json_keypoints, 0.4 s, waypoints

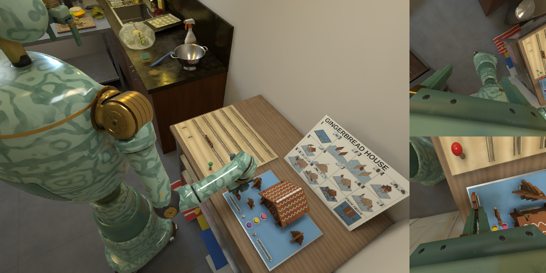R 138 -565 106, 0 0 -100, 71 -70 0, 6. L 346 223 520, 0 0 -100, 0 -100 0, 110. Base. Camera -287 -529 942, 62 16 -77, 29 -96 3
{"right": {"points": [138.0, -565.4, 226.0, 128.9, -555.7, 106.1, 147.3, -573.8, 106.0]}, "left": {"points": [346.2, 223.4, 639.7, 346.3, 158.2, 519.8, 346.1, 288.2, 519.6]}, "base": [0.0, 0.0, 0.000]}

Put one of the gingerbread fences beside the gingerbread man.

{"right": {"points": [117.1, -580.5, 190.6, 107.7, -571.5, 70.5, 126.9, -590.5, 70.6]}, "left": {"points": [346.3, 223.4, 639.5, 346.4, 158.3, 519.6, 346.2, 288.3, 519.5]}, "base": [-0.2, 0.4, 0.000]}
